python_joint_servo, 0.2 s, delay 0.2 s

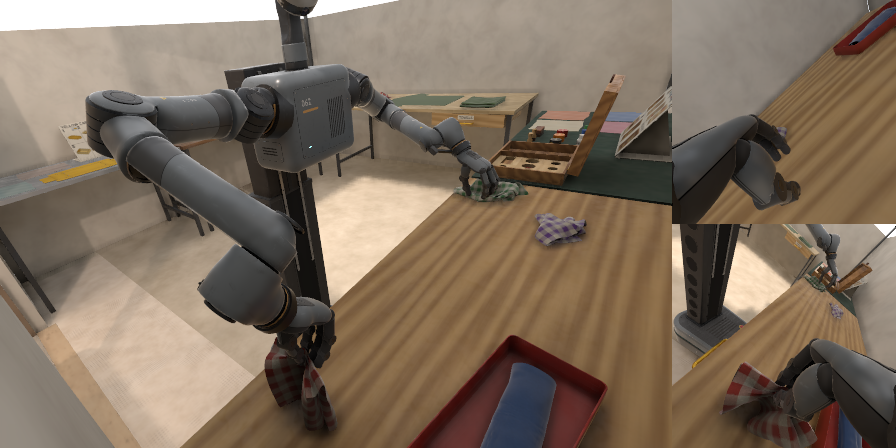R joints 45 99 -66 94 134 -67 -97, 435 -475 940, 0 -11 -99, 2 99 -11, 0, tips 17 38 122, 24 54 125, 6 52 125, -13 48 121. L joints -24 66 -8 132 31 -41 32, 458 312 913, 13 -4 -99, -96 24 -14, 40, tips 16 -18 123, 26 -75 125, 6 -75 124, -15 -75 121. Torso joints 706. Base. Camera 749 -716 1379, -58 66 -47, 78 61 -11
right.servo_j([0.778, 1.732, -1.148, 1.636, 2.339, -1.174, -1.690])
right.gripper.move(0.000)
right.move_thumb(0.017, 0.038, 0.122)
right.move_index(0.024, 0.054, 0.125)
right.move_middle(0.006, 0.052, 0.125)
right.move_ring(-0.013, 0.048, 0.121)
left.servo_j([-0.417, 1.147, -0.146, 2.299, 0.541, -0.707, 0.550])
left.gripper.move(0.040)
left.move_thumb(0.016, -0.018, 0.123)
left.move_index(0.026, -0.075, 0.125)
left.move_middle(0.006, -0.075, 0.124)
left.move_ring(-0.015, -0.075, 0.121)
torso.move(0.706)
base.move(0.000, 0.000, 0.000)

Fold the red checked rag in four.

right.servo_j([0.832, 1.737, -1.223, 1.783, 2.222, -1.056, -1.554])
right.move_thumb(0.020, 0.061, 0.112)
right.move_index(0.023, 0.038, 0.118)
right.move_middle(0.006, 0.045, 0.121)
left.servo_j([-0.416, 1.147, -0.147, 2.298, 0.541, -0.707, 0.550])
left.move_thumb(0.017, -0.018, 0.123)
left.move_index(0.027, -0.075, 0.125)
left.move_ring(-0.016, -0.075, 0.121)
